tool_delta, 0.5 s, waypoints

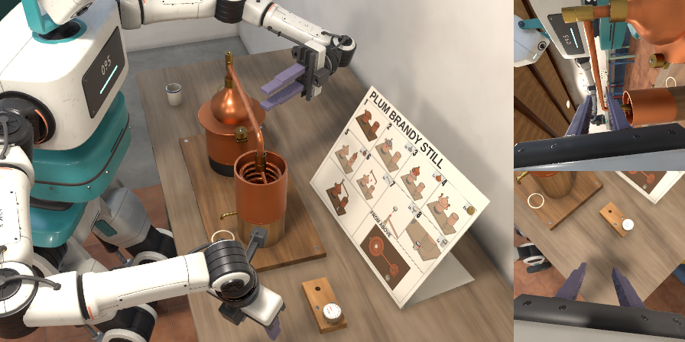R -5 923 601, 17 95 25, 82 0 -57, 58. L 17 745 1052, -70 1 -72, -3 100 5, 32. Base. Camera 1053, -1 67 74, 100 1 0

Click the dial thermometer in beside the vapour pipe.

R500500500 L548423508489512507500 B500500500
